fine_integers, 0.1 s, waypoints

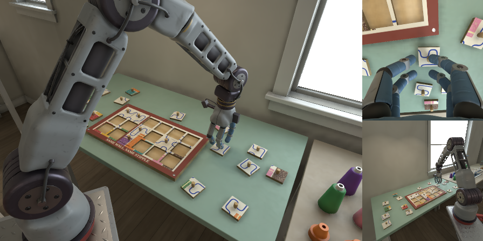R 395 -538 60, 0 1 -100, 47 -88 -1, 24, tips 18 -20 147, 18 20 147, -18 20 147, -18 -20 147. Base. Camera -123 -160 604, 74 -32 -59, -39 -92 1
39492,-53756,5992,-30410,-7554,-97,2405,1820,-2037,14688,1842,1968,14661,-1842,2031,14694,-1842,-2018,14680,0,0,0

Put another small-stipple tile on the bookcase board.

38489,-55649,5392,-30463,-7647,3,2378,1821,-2035,14693,1842,1939,14682,-1842,2020,14700,-1842,-1950,14708,2,-2,6
